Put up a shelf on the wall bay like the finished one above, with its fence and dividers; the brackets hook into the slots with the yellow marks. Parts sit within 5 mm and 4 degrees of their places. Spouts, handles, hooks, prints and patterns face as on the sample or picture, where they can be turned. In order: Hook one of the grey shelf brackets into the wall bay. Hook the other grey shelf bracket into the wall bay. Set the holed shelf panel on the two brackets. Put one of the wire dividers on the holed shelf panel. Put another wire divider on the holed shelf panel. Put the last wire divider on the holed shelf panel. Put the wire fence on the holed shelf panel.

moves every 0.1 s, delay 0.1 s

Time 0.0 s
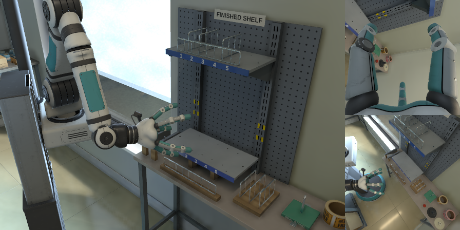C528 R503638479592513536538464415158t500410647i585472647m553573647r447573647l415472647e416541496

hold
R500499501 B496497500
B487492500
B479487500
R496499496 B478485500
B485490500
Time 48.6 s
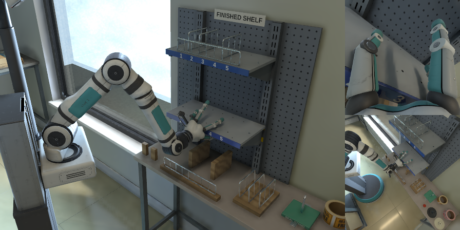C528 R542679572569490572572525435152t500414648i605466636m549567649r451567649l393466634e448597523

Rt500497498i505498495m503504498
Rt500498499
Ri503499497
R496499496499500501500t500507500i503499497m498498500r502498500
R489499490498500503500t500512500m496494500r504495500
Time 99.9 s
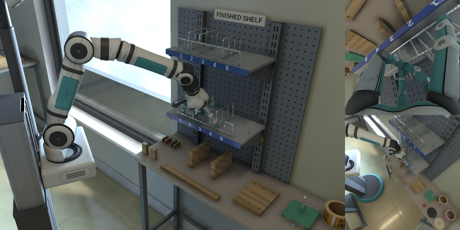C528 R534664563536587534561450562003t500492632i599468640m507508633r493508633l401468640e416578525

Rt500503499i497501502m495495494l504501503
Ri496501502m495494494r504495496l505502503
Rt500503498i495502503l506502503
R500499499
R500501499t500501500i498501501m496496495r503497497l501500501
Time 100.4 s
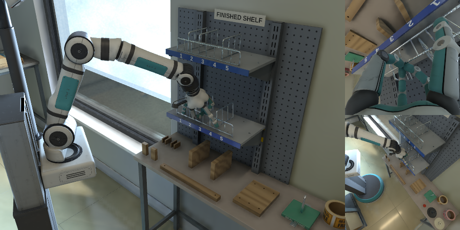C528 R535664563536587534561450562003t500492632i594470643m507507633r493508633l408470643e417578525

R499504499i501500499m497497496r502498497l498499499
R499504499i501499499m499499499r501499499l499500500
R499502500t500499500m500501500r500501500
Rm501501500
R499499499t500498500r499501500l501500500
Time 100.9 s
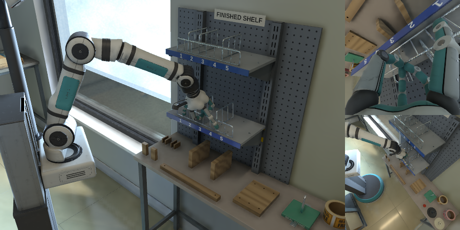C528 R535666563536587534561450562005t500491633i594469643m507508634r493509634l406470643e417578525

Rt500497500i505499498m501502500r499502500l496499497
R499497498t500494500i510497494m502504499r497504499l488496492
R496492496t500491500i513496491m504507499r496507499l487496492
R494487495t500490500i511497492m505509499r495508499l489496493
R493485495t500489500i509497492m506510500r494509500l491497493
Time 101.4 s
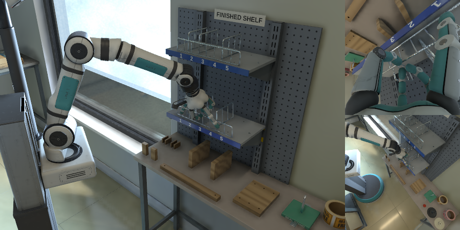C528 R533663562536587534561450562020t500482633i606465635m511514632r489515632l394466635e415577524

R495483495t500489500i506498495m507510500r493510500l494498494
R497480497500501500500t500489501m507510502r493510502
R498479500t500489506i502499498m507510506r493510506l496499496
R495484505501502499500t500489509m507509510r493510510l498499498
R491491511501504498500t500490511m506508511r494509511
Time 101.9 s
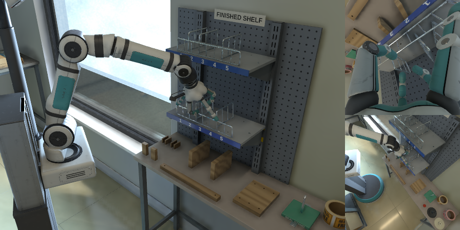C528 R532654562537586534562450561056t500464638i611464631m521529638r479529638l391465633e410576524

R486496519502507498500t500490508i503499497m506508508r494508508
R482499525503510498500t500490505i503499498m507509505r494509505
R479501529503511497500t500490502m507510502r493509502l496499496
R479501531503511496500t500491500i502500498r494508501
R479500531503512497500
